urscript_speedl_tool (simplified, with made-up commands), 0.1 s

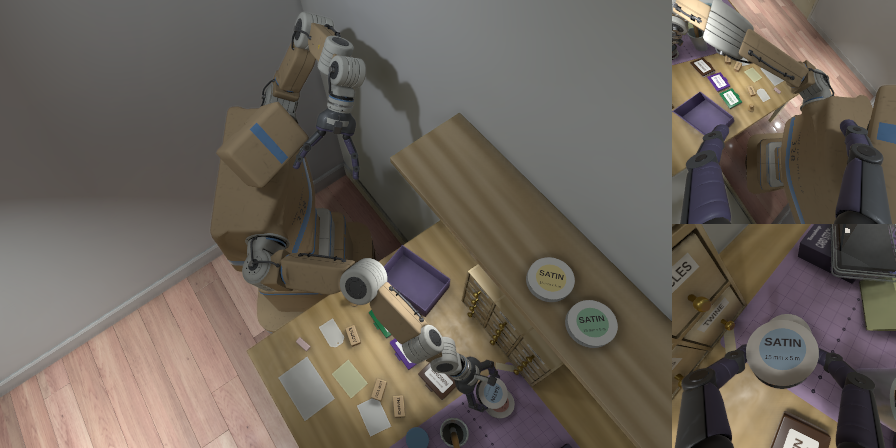R 179 1449 168, 51 81 -27, -47 0 -89, 65, tips 0 -44 146, 0 38 146. L -191 1054 652, -32 71 -63, -94 -34 9, 126, tips 0 75 146, 0 -74 147. Camera 1518, -14 89 42, 99 16 0

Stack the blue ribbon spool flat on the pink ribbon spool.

right: speedl(in_tool([0.018, 0.012, 0.039, -0.02, 0.43, -0.01]), a=5)
right: rq_move(153)
right: set_thumb([0.000, 0.000, 0.000])
right: set_index([0.000, 0.000, 0.000])
left: speedl(in_tool([0.000, 0.000, 0.000, 0.00, 0.00, 0.00]), a=5)
left: rq_move(0)
left: set_thumb([0.000, 0.000, 0.000])
left: set_index([0.000, 0.000, 0.000])
